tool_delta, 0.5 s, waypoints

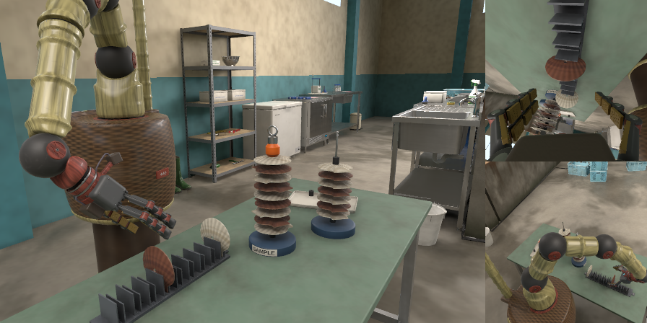R -216 337 744, 54 73 42, -78 25 57, 120. Base. Camera 490, 0 24 97, 100 2 0

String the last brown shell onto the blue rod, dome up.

R563502571500500500496 B500500500
